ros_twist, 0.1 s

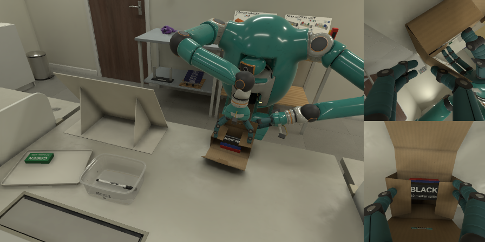R 495 -10 820, 1 0 -100, 8 -100 0, 115, tips 0 -66 145, 12 65 147, -12 67 146. L 391 39 825, 25 -90 -37, 79 -3 61, 26, tips 0 22 145, 12 -21 146, -12 -21 146. Base. Camera 1212 53 1345, -77 -30 -56, -39 92 4

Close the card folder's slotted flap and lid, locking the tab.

right_twist: {linear: {x: 0.000, y: 0.000, z: 0.000}, angular: {x: 0.00, y: 0.00, z: 0.00}}
right_gripper: {position: 0.112}
right_thumb: {thumb_x: 0.000, thumb_y: 0.000, thumb_z: 0.000}
right_index: {index_x: 0.000, index_y: 0.000, index_z: 0.000}
right_middle: {middle_x: 0.000, middle_y: 0.000, middle_z: 0.000}
left_twist: {linear: {x: 0.020, y: 0.000, z: -0.054}, angular: {x: 0.00, y: -0.06, z: 0.04}}
left_gripper: {position: 0.027}
left_thumb: {thumb_x: 0.000, thumb_y: 0.000, thumb_z: 0.000}
left_index: {index_x: 0.000, index_y: 0.000, index_z: 0.000}
left_middle: {middle_x: 0.000, middle_y: 0.000, middle_z: 0.000}
cmd_vel: {linear: {x: 0.000, y: 0.000}, angular: {z: 0.00}}
